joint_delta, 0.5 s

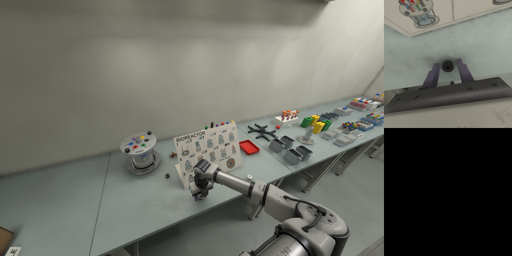R joints 91 84 -108 122 -104 78 30, 577 -197 18, -1 0 -100, 5 -100 0, 43. Torso joints 690. Base. Camera 253 -30 700, 78 -28 -56, -34 -94 0

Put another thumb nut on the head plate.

R504498499499501496495460 B500500500
